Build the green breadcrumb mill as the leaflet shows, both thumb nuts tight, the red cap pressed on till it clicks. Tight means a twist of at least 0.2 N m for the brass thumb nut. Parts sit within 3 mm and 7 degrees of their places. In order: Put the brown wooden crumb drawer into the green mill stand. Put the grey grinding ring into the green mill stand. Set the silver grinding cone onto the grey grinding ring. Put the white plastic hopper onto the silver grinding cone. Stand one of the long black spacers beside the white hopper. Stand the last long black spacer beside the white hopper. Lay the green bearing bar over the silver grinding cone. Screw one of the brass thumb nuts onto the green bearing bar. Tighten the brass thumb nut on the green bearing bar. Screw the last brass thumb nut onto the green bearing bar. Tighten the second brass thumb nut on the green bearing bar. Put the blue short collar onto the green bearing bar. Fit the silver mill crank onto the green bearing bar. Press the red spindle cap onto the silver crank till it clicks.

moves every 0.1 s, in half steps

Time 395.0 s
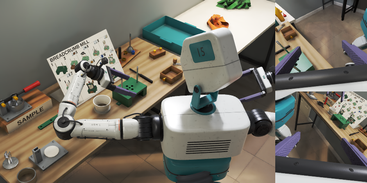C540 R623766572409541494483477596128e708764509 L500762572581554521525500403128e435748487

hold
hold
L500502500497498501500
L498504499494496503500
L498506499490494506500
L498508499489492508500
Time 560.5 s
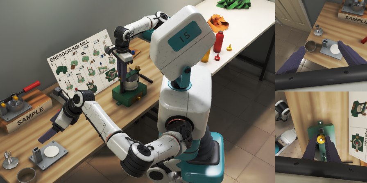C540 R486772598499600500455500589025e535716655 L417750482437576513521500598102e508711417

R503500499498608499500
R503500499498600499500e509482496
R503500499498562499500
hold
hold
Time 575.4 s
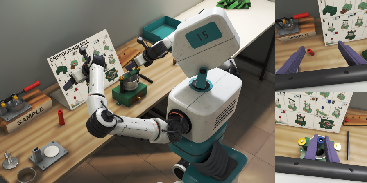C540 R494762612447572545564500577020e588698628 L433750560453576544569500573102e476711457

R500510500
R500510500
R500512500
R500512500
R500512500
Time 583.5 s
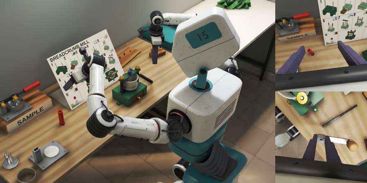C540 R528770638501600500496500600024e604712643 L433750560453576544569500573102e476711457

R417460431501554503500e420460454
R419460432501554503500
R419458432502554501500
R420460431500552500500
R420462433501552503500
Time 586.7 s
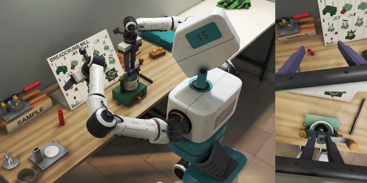C540 R496765610500600500565500576032e570705620 L433750560453576544569500573102e476711457

hold
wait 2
R500472504
R498448517503498504500
R489466558510496515500e525482509
R483500600518494526500
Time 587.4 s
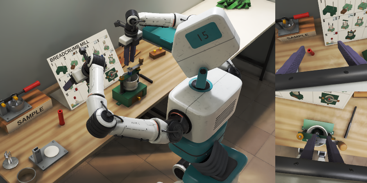C540 R495758619492600506563500577032e573702620 L433750560453576545569500573102e476711457

R482520620522492530500
R480526624523490533500
R479528621523492533500
R481528622523492533503
R479528621524492531500
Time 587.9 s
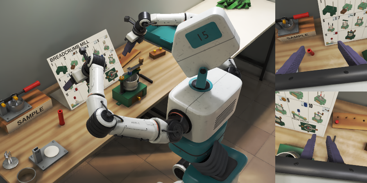C540 R489766654462589525556501583032e589707635 L433750560453576545569500573102e476711456

R480530619524492531500
R482542611522492530500e543538538
R486560600519494528500e534544533
R490584568512496520500e518546526
R494600536508496511500e505548521
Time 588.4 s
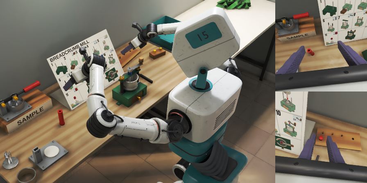C540 R485783679441573535551500586035e598718645 L433750560453576544569500573102e476711457

R496586516e496544516
R500562504e498538512
R500530500e498526508
hold
R500502500
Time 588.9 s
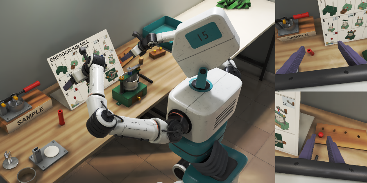C540 R485794680440572535550500586035e598727647 L433750560453576544569500573102e476711457

R500500500
R497504501
R484518509
R471534516
R464542519
R467538518499502502500
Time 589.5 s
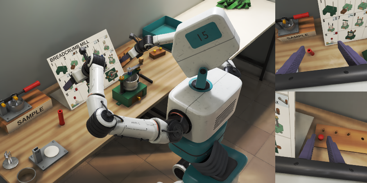C540 R480800683440572535550500586035e591731647 L433750560453576544569500573102e476711457

R474528513
R483520511
R492510507
R496504503
hold
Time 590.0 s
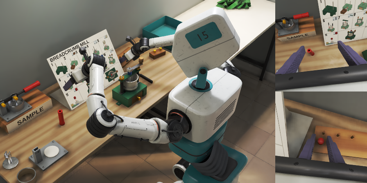C540 R476805685440572535551500586035e586736645 L433750560453576544569500573102e476711457

R500500500500500500473
hold
hold
hold
hold
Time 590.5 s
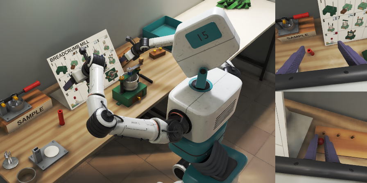C540 R476805685440572535551500586019e586736645 L433750560453576544569500573102e476711457

hold
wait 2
R500470500
R500436500
R501408498
R501392498e509452491
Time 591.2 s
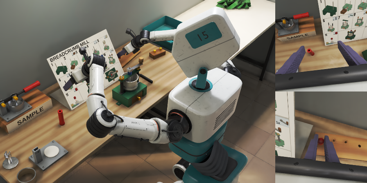C540 R476790685440572535551500586019e588731645 L433750560453576544569500573102e476711457

R501384498e507448488
R502384492
R508394468
R515410440
R523440412
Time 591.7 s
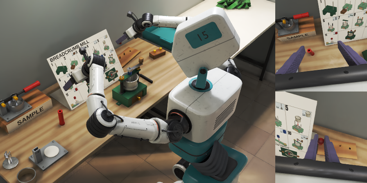C540 R478761675440571536551500586019e592716642 L433750560453576544569500573102e476711457

R527470394
R528486387
R529490386e521458482
R531490385e516458479
R530490384498498499500e511462476
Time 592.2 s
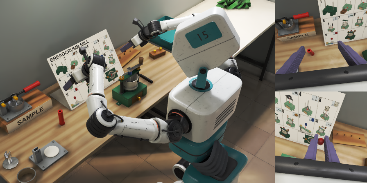C540 R486756644440571536551500586019e600704638 L433750560453576544569500573102e476711457

R530490384
R530490384
R528490387
R525494397
R516508429
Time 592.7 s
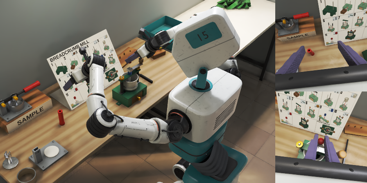C540 R494754614440571535551500586019e599695629 L433750560453576544569500573102e476711457

R509520464e490488485
R503516486
hold
hold
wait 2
R500502500
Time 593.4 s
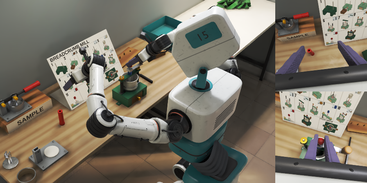C540 R495756611440572535551501586019e598693628 L433750560453576544569500573102e476711457

R497504501
R495508502
R497510501
R500510500
R500510500
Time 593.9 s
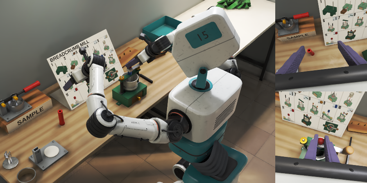C540 R494758611440572535551501586019e597694628 L433750560453576544569500573102e476711457

R500510500
R500506500
hold
hold
R500504500
R500508500
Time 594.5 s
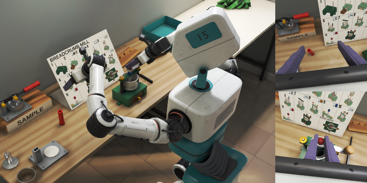C540 R494760611439571535551501586019e596694628 L433750560453576544569500573102e476711457

R500510500
R500512500
R500516500
R500518500
hold
hold
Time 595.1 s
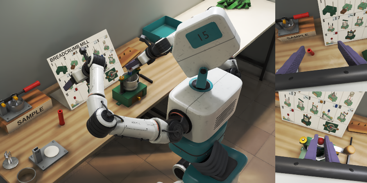C540 R494760611439571536551500586019e596695628 L433750560453576544569500573102e476711457

R500510500
R500504500497500496510
R500504500499500497509
hold
hold
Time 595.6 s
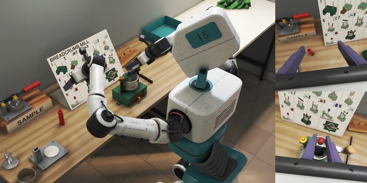C540 R494761611440572535551500586028e596695628 L433750560453576544569500573102e476711457

hold
R500498500
hold
hold
hold
R508474507500500500504
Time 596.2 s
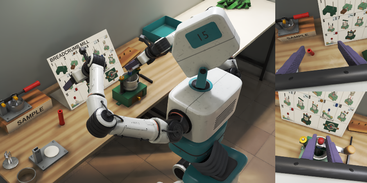C540 R494760611440572535551500586028e596695628 L433750560453576544569500573102e476711457

R519452515500500500524
R551450535
R581460556500500500540e603512532
R593466567500500500525e617524532
R595466568499500497524e615538531
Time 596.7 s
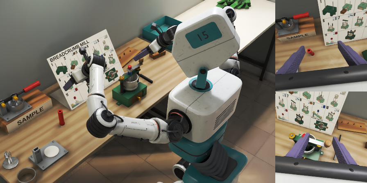C540 R510748623439571535550500586072e617697634 L433750560453576545569500573102e476711457

R593466567499500497500e609546526
R589468563501500498509e598550517
R572476551e575544509
R550484534
R524492518
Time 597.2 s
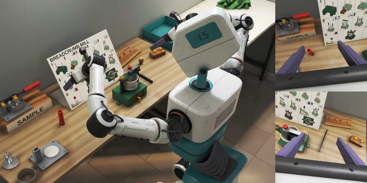C540 R531741638440572535550500587100e641709639 L433750560453576545569500573102e476711457

R508498507
hold
hold
hold
hold
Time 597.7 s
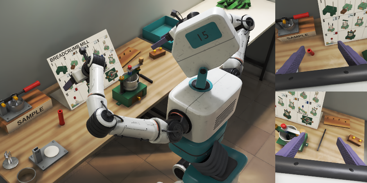C540 R532740639440572535550500586100e642710639 L433750560453576544569500573102e476711457

hold
hold
hold
hold
hold
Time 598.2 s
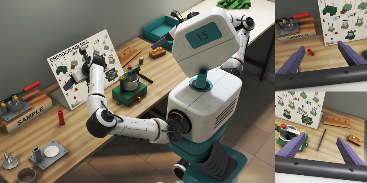C540 R532740639440572535550500586100e642710639 L433750560453576544569500573102e476711457

done
